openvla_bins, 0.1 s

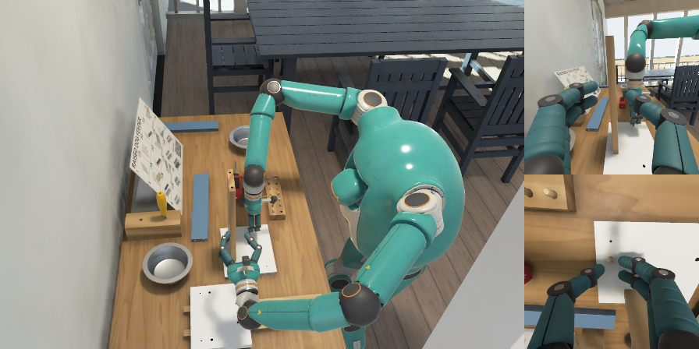R -36 176 1597, -4 73 68, 21 68 -71, 18, tips 0 -19 146, 12 17 147, -12 17 147. L -71 183 1291, -18 -76 63, 97 -3 24, 40, tips 0 29 145, 12 -27 146, -12 -28 146. Base. Camera 1283, 4 -73 -68

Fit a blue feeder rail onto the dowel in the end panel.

128 125 125 128 128 128 38 128 128 128 128 128 128 128 128 128 128 128 128 128 128 128 80 128 128 128 128 128 128 128 128 128 128 128 128
